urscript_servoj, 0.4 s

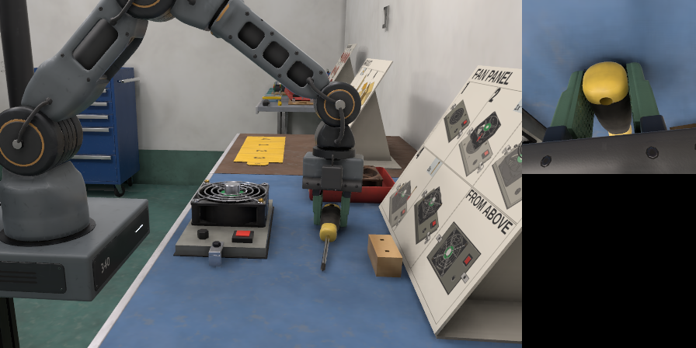R joints -1 35 92 -3 53 -80, 556 4 18, -1 -5 -100, 99 -11 0, 32. Torso joints 398. Base. Camera 503 -768 288, -8 97 -25, 100 9 1
servoj([-0.0259, 0.6031, 1.6132, -0.0564, 0.9336, -1.3991])
rq_move(169)
set_torso([0.398])
set_base([0.000, 0.000, 0.0000])

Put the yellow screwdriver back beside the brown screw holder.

servoj([-0.0171, 0.6068, 1.6174, -0.0211, 0.9202, -1.4285])
rq_move(176)
